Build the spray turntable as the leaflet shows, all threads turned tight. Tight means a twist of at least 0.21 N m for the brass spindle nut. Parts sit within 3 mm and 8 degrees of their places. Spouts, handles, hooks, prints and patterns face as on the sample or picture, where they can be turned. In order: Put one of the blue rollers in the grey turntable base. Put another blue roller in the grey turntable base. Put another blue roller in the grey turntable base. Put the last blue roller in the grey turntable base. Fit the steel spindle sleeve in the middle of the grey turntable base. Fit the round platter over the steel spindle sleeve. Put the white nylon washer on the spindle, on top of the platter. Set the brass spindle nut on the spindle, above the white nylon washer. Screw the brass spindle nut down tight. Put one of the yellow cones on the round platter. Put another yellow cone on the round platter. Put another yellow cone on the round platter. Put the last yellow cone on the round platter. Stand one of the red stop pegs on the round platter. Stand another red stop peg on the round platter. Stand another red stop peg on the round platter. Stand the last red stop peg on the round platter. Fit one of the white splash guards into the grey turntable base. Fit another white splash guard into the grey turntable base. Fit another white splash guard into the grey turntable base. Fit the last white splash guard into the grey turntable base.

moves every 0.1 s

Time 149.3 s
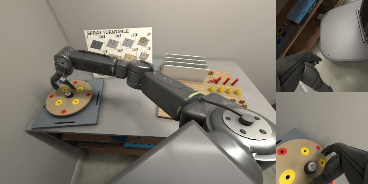C553 R408609339500600500400500506074t513496605i520581605m505583606r491534556l482533550e504572326 L440738207487589455475454415080t513510603i518411604m503410605r489410602l476412586e417619195 E468552

R558484513499517500500t500512500i500489500m500489500
R567486516499519500500t500511500i500495500m500489500
R571487517499520500500t500505500i500496500m500495500
R572489517500521500500t500504500i500496500m500495500
R573490516500521499500t500504500i500498500m500498500e566497510
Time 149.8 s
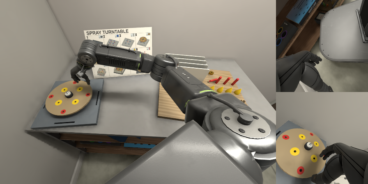C553 R432603345499600500405499532048t513509605i520569606m505570606r491534556l482533550e529573335 L440738207487589455475453415080t513510603i518411604m503410605r489410602l476412586e416618194 E468552

R573490516500521499500t500501500i500499500e566486508
R573490517500521499500t500503500i500498500m500498500e565483504
R572491517499522500500t499500500i500499500m500499500e564484499
R572492517499522500500e563479495
R572492517499521500500t500499500e563481490
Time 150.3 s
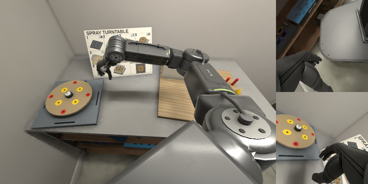C553 R461600353499600500419499558043t512512605i520567606m505568606r491534556l482533550e555568337 L440738207487588455475453415080t513510603i518411604m503410605r489410602l476412586e416619194 E468552

R573492517500521499500e560482486
R572492516500521499500e556485482
R572493516500521499500
R572493517499522499500
R572493517499522499500
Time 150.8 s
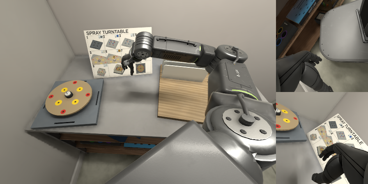C553 R487597360499600500437499578044t513511605i520567606m505568606r491534556l482533550e579561330 L440738207487588455475453415080t513510603i518411604m503410605r489410602l476412586e416618195 E468552

R572493517500522499500
R572493516500521500500
R572492516500521500500
R572493516500521500500
R571493516500521499500
